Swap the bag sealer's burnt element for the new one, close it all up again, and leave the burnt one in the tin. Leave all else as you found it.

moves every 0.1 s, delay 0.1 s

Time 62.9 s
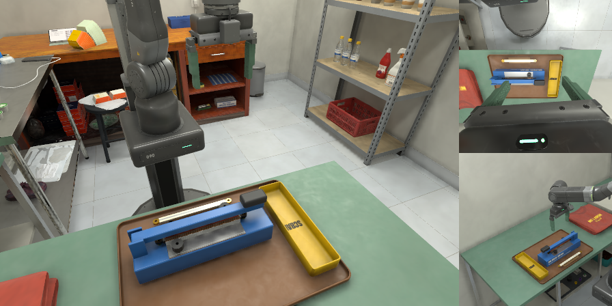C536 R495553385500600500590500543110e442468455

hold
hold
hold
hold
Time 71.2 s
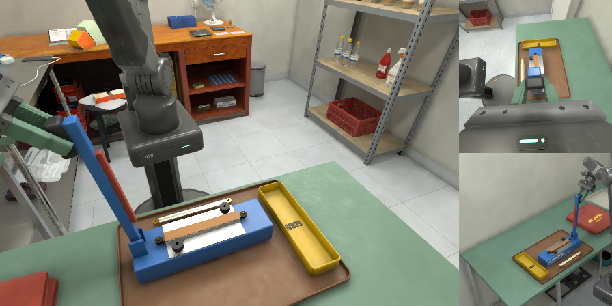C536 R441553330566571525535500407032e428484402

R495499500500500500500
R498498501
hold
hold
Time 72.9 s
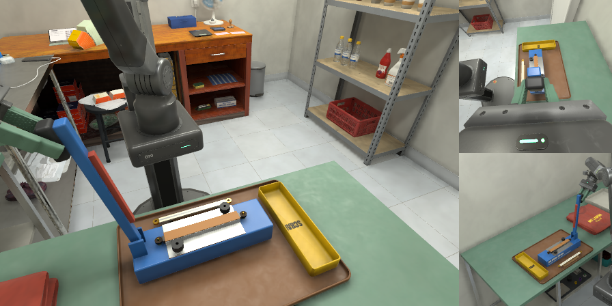C536 R439554329568569526535500406040e426486400

hold
R502500501499500502500
R508499504497500507500
R515497508495500512500
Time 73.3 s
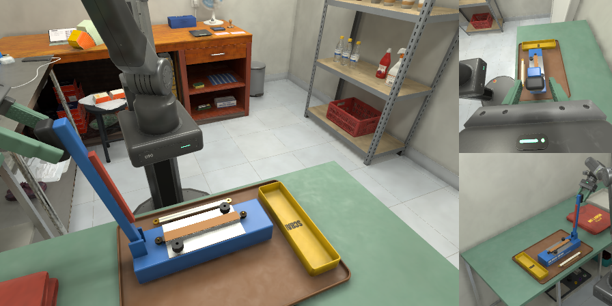C536 R439554329566571525535500406056e426486401

R524496511493500517500
R528496512492500521500
R531497513491501522500
R531500514492503522500
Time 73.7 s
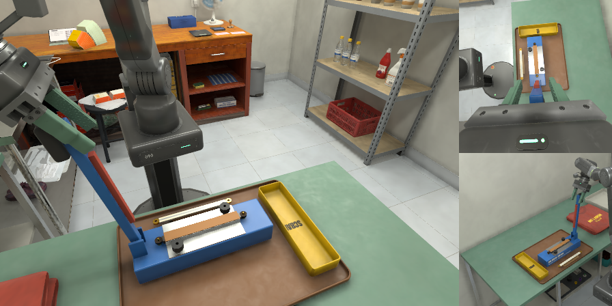C536 R450553333545588517535500406056e435479412

R532508516494507519500
R532518517495513515500
R531528517497518511500
R529534517498521507500
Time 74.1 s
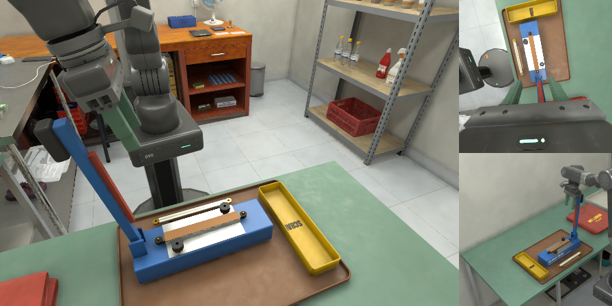C536 R464558340521598505521500402056e444474425

R528537517499523505500
R528536518500523505500
R528536519501523505500
R528536519501523505500
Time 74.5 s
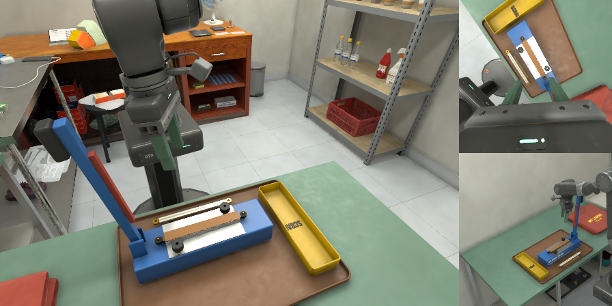C536 R476574347513599499488500401056e449473428

R528536518501523505500
R528537518501522505500
R527538518502521505500
R524539517502520504500
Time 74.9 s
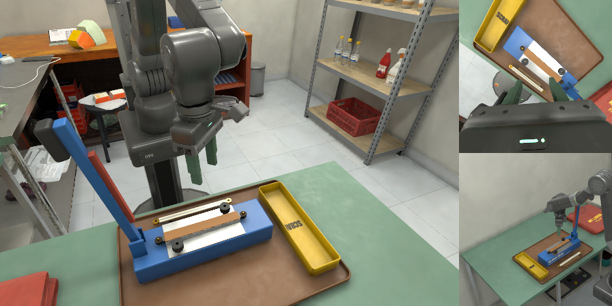C536 R489591354504600498456500410056e458476425

R518541513502516503500
R512541509501511501500
R506534506501506500500
R502523503
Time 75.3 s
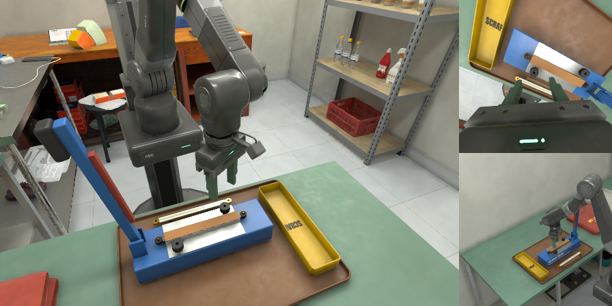C536 R496609359500600500438500422056e469482418

R499510501
R499502501
hold
hold
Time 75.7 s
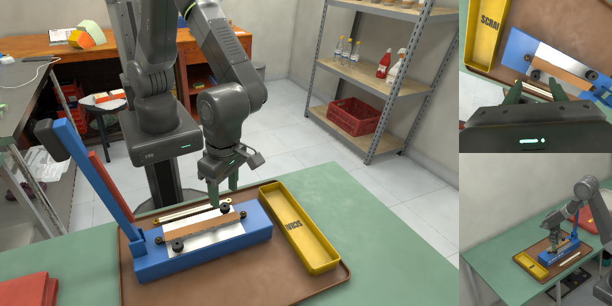C536 R496613359500600500437500422056e472484415

hold
R499509500500500500480
R499519501
R500520501
R500515501
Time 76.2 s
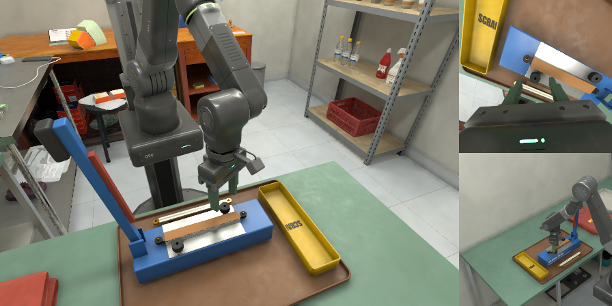C536 R496617359500600500437500422056e474486413

R499508501
hold
hold
hold
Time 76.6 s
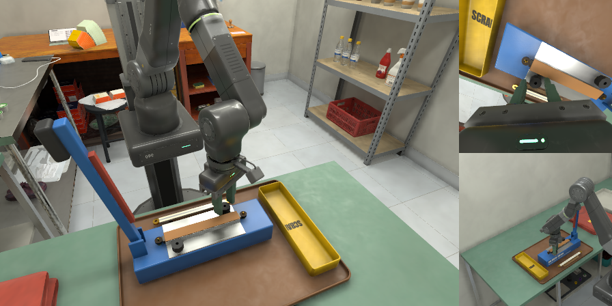C536 R496622359500600500437500422036e476488410

hold
hold
R500500500500500500480
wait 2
R499499501
hold
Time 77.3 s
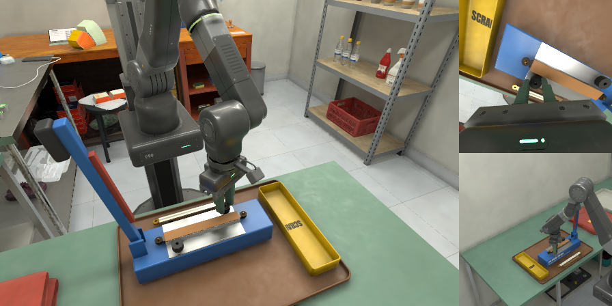C536 R497622359500600500437500422024e476488410

hold
R499499501500495500500
R499499501500487500500
R499499501500474500500
R499499501500459500500
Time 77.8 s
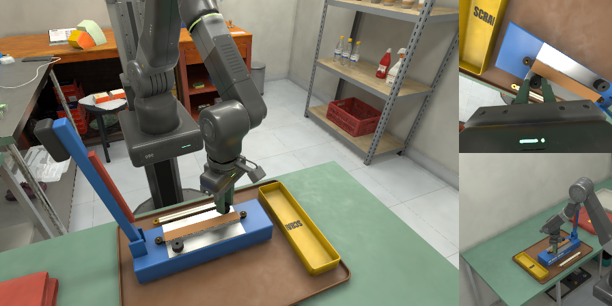C536 R497622359500600500444500417024e476488410

R499499501500449500500
R499499501500446500500
R499499501500446500500
R499499501500446500500
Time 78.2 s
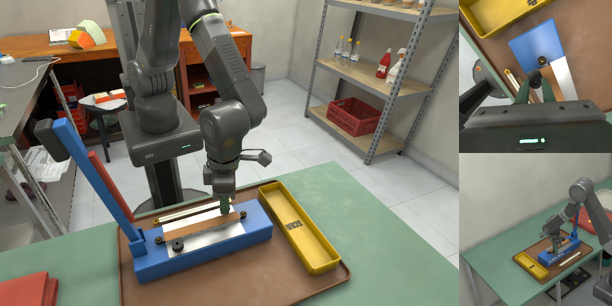C536 R497622359500600500511500401024e476488410

R499499501500445500500
R499499501500445500500
R499499501500446500500
R499499501500446499500
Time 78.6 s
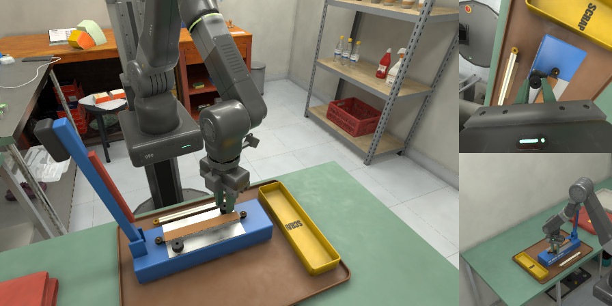C536 R497622359500600500580500440024e476488410

R499499501500445499500
R499498501500445500490
R499498501500446500500
R499498501500446500500
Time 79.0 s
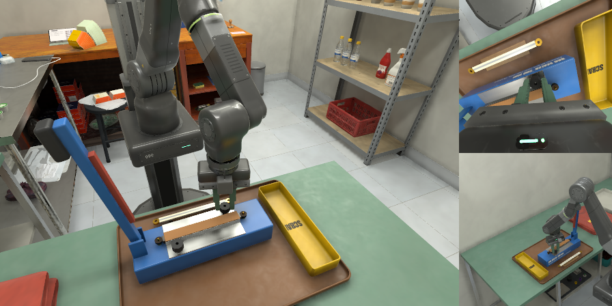C536 R497622359500600500598500518024e476488410

R499498501500446500500
R499498501500446500500
R499498501500445500500
R499498501500445500500
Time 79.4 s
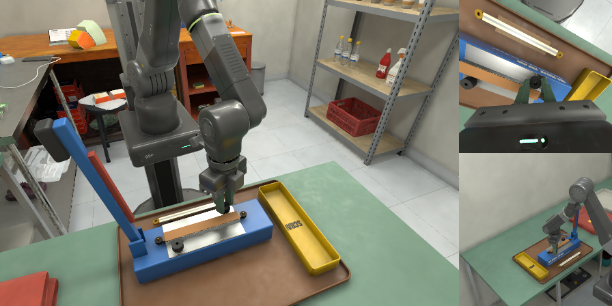C536 R497622359500600500555500583024e476488410

R499498501500446500500
R499498501500446500500
R499498501500445500500
R499498501500445500500
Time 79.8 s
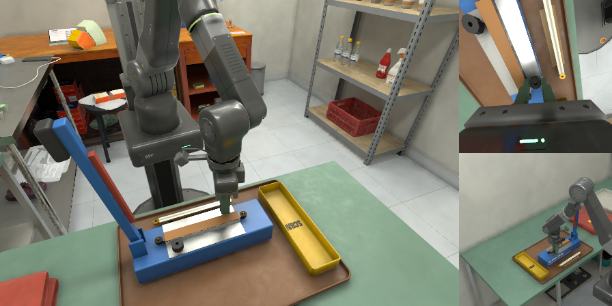C536 R497622359500600500477500597024e476488410

R499498501500446500500
R499498501500446500500
R499498501500445500500
R499498501500445500500
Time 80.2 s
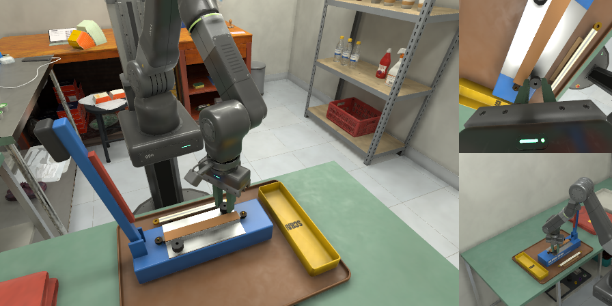C536 R497622359500600500413500550024e476488410

R499498501500458500500
R499498501500480500500
hold
hold
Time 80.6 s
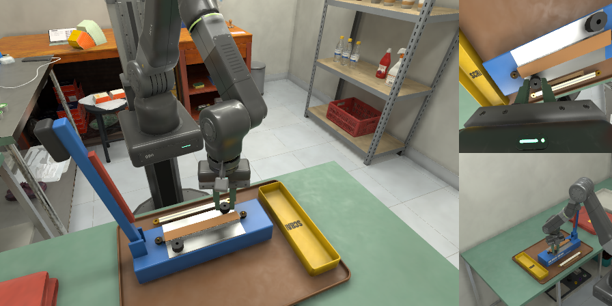C536 R497622359500600500400500493024e476488410

R499498501500502500510
R499498501500506500500
R499498501500524500500
R499498501500542500500
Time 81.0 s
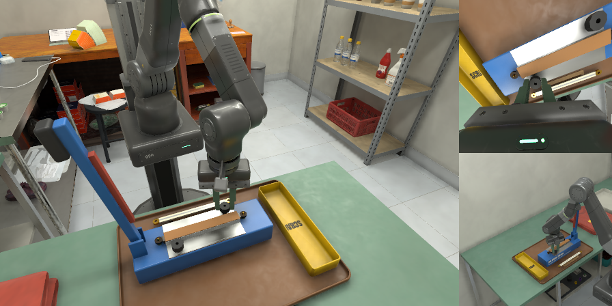C536 R497622359500600500400500497024e476488410

R499499501500550500500
R500500500500551500500
R500500500500552500500
R499500501500552500500
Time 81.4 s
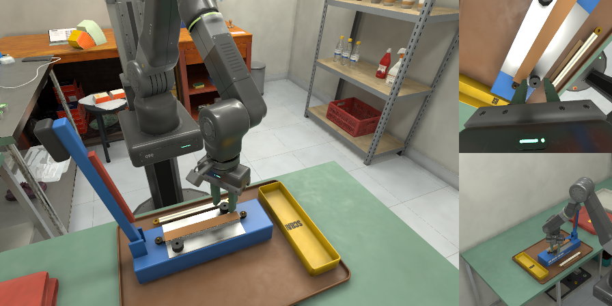C536 R496621359500600500421500561034e476488410

R499499501500551500500
R499499501500551500500
R500499500500552500500
R500500500500552500500
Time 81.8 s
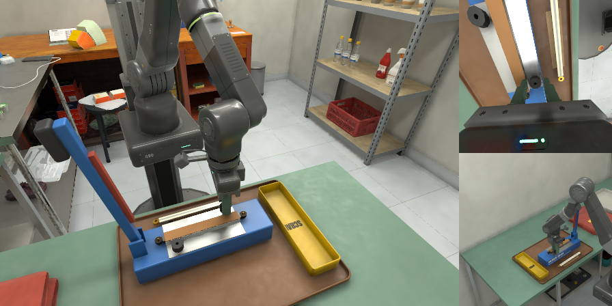C536 R496621359500600500486500599034e476488410

R499500501500551500500
R499499501500551500500
R499499501500552500500
R500499501500552500500
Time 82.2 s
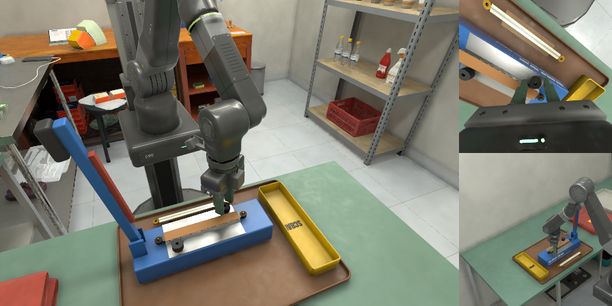C536 R496621359500600500559500580034e476488410

R500499501500552500500
R499499500500552500500
R499500500500551500500
R499500501500551500500
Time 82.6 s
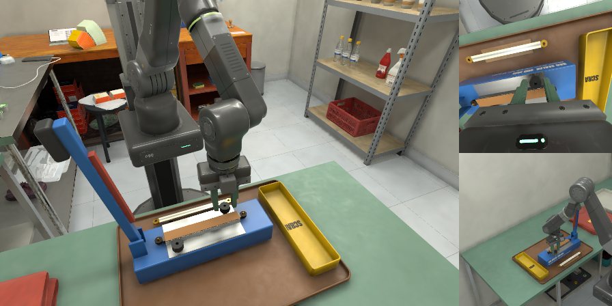C536 R497621359500600500599500515034e476488410

R500499501500552500500
R500499501500552500500
R499499501500551500500
R499499501500551500500
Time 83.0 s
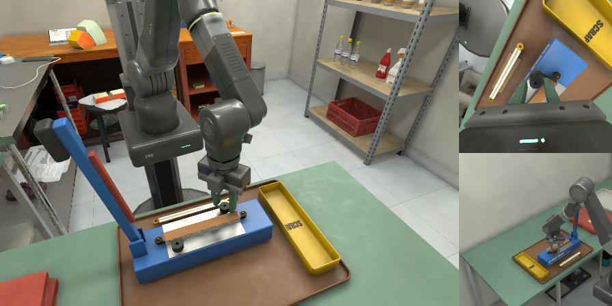C536 R497621359500600500581500442034e476488410

R499499500499552500500
R500500500499552500500
R499500501500552500500
R499499501500551499500
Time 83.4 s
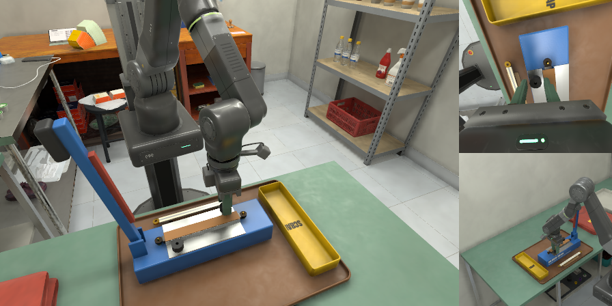C536 R497621359500600500517500401034e476488411

R499499500500551500500
R499499501500548500500
R500500501500530500500
R500499501500511500500
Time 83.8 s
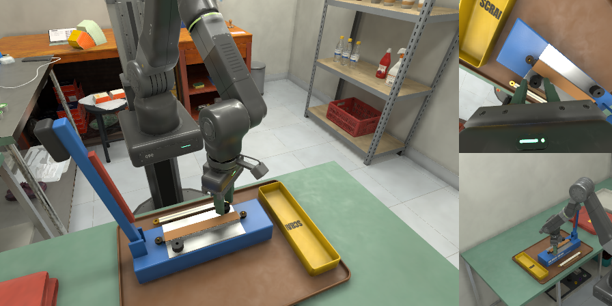C536 R496621359500600500445500416034e476488410

hold
hold
R499500501499498500486
R499500501499493500500
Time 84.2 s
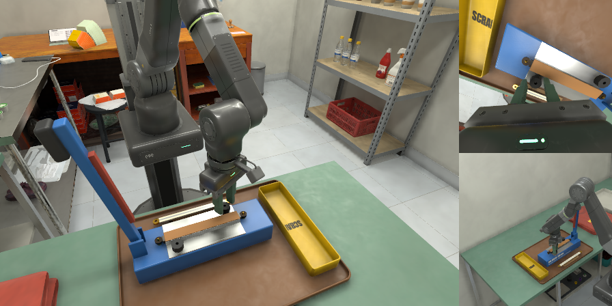C536 R497621359500600500437500422034e476488410

R499499500500476500500
R499499500500458500500
R499499501500450500500
R500499501500449500500
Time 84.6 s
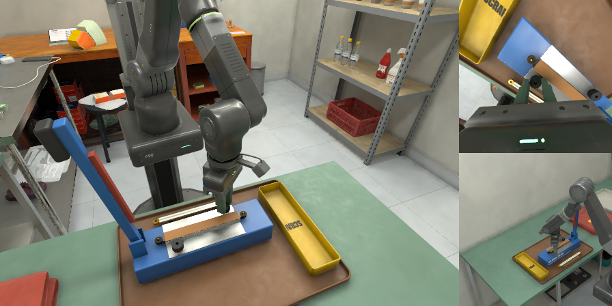C536 R496621359500600500467499405025e476488411

R500499501500449500493
R500499501500448500504
R499500501500448500500
R499500501500448500500
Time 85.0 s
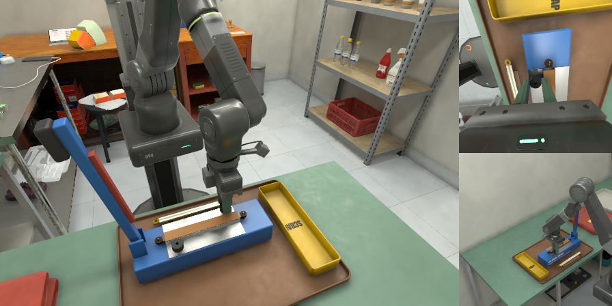C536 R496621359500600499543500410025e476488411

R499500501500448500500
R499500501501449500500
R499500501500449500500
R499500501500448500500
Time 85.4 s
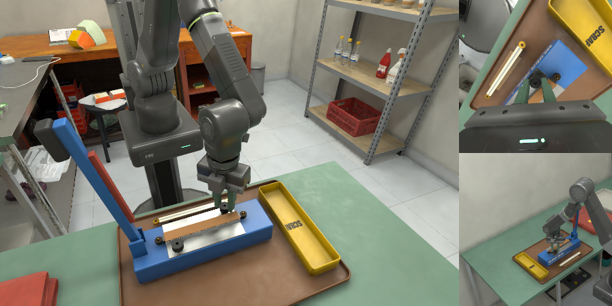C536 R497621359500600500594500465025e476488410

R499500502500448500500
R499500502500448500500
R499500502500448500500
R499500501500449501500
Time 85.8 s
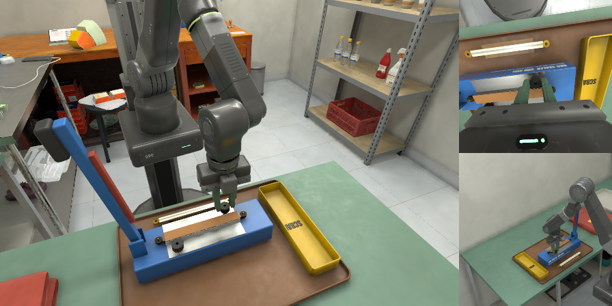C536 R497621359501600500591500541025e476488410

R499500501500449501500
R499500501500448501500
R499500501500448500500
R499500501500448500500
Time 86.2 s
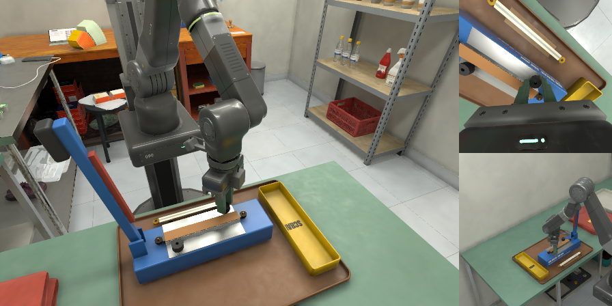C536 R497621359500600500537500593025e476488410

R499500501500448500500
R499500501500448500500
R499500501500449500500
R499500501500449500500
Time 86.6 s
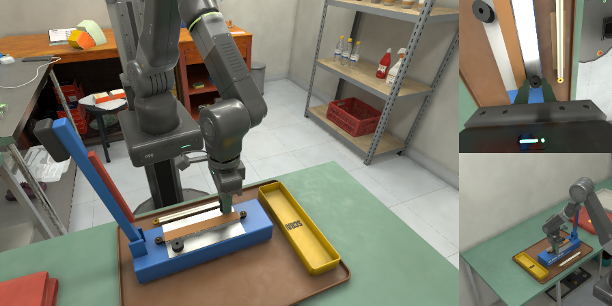C536 R497621359500600500461500592025e476488410

R499500501500448500500
R499500501500448500500
R499500501500448500500
R499500501500452500500
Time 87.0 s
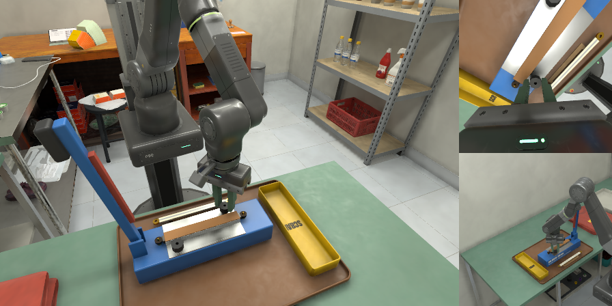C536 R497621359500600500408500538025e476488411

R499500500500470500500
hold
hold
hold
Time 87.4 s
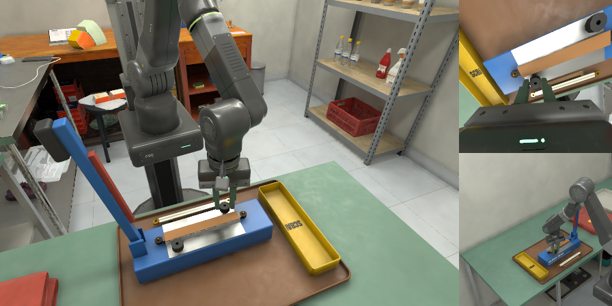C536 R497621359500600500400500493025e476488410

R499500501499502500510
R499500501499506500509
R499500501500524500500
R499500501500542500500
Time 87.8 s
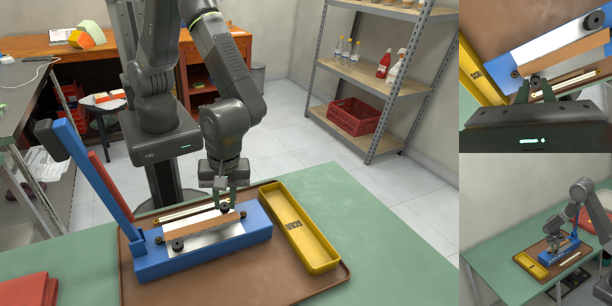C536 R497621359500600499400500501025e476488411

R499500500500551500500
R499499500500552500500
R500499501500551500500
R500499501500551500500
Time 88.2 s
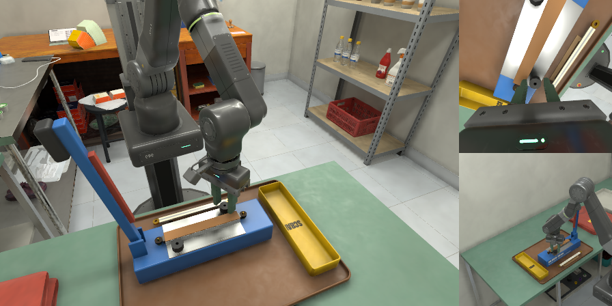C536 R496621359499600500427499569034e476488410

R500499500500552500500
R499500500500552500500
R499500501500552500500
R499500501500552500500
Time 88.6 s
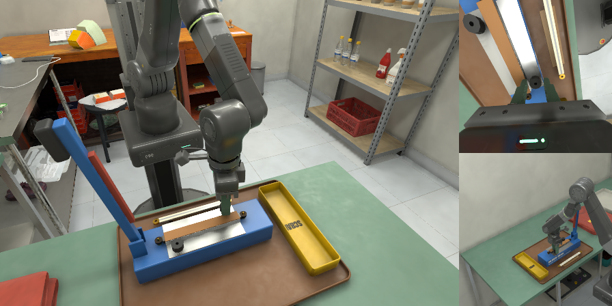C536 R496621359499600501496499600034e476488410

R499499501500551500500
R500499501500551500500
R500499501500552500500
R499499500499552500500
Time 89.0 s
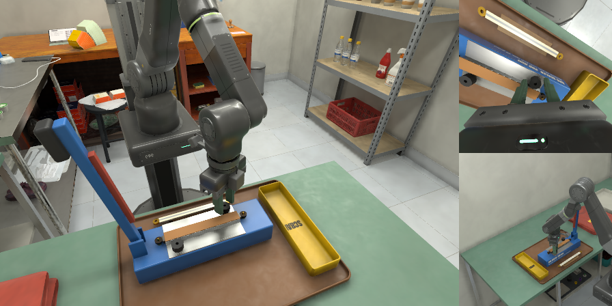C536 R497621359500600501567500574034e476488410

R499500500499552500500
R500500501500551500500
R500499501500551500500
R499499501500552500500
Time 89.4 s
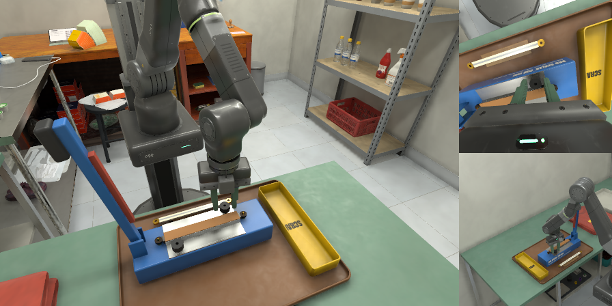C536 R497621359500600500600500506034e476488410

R499499501500552499500
R499500500500552499500
R499499500500551500500
R499499501500551500500
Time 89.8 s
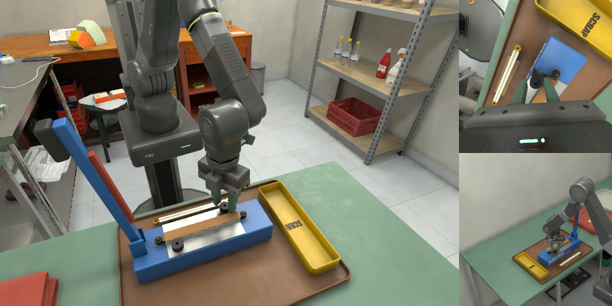C536 R496621359501600500575500434034e476488410

R500499501500552500500
R500500501500552500500
R499500500500551500500
R499499501500551500500
